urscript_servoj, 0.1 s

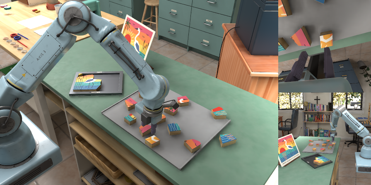R joints 13 44 -43 103 24 57 96, 441 -339 80, 0 1 -100, -12 -99 -1, 42. Torso joints 462. Base. Camera -91 -781 754, 58 56 -59, 69 -73 -1
servoj([0.2274, 0.7707, -0.7423, 1.8057, 0.4249, 0.9894, 1.6841])
rq_move(107)
set_torso([0.462])
set_base([0.000, 0.000, 0.0000])

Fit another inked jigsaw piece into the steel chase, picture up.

servoj([0.2576, 0.8095, -0.7597, 1.7798, 0.4594, 0.9906, 1.7268])
